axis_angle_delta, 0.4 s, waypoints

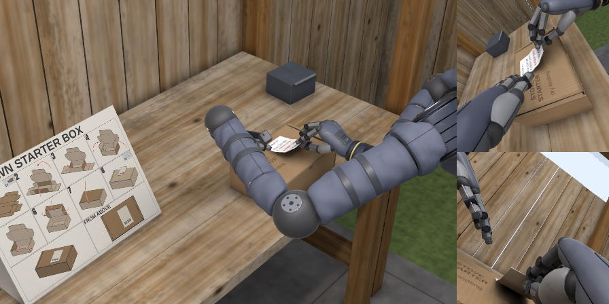R 502 125 123, 83 17 -53, 53 5 85, 0, tips 16 42 123, 21 50 126, 3 52 124, -12 43 120, -27 49 109. L 519 324 124, -1 2 -100, -37 93 2, 30, tips 56 -104 75, 27 -144 96, 5 -153 101, -18 -145 97, -40 -121 88. Base. Camera -476 1336 1180, 59 -57 -58, -69 -72 1

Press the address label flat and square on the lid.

right position: 0.0 0.0 0.0; thumb: 0.1 2.8 -1.4; index: -0.3 -2.2 -1.1; middle: 0.2 -0.9 -0.5; ring: 0.0 0.0 0.0; little: 0.0 0.0 0.0
left position: 1.4 -6.1 -2.0; rotation: 0.16 0.02 -0.99 3.8; thumb: 0.0 0.0 0.0; ring: 0.0 0.0 0.1; little: -0.1 -0.2 -0.3
base: 0.0 0.0 0.0
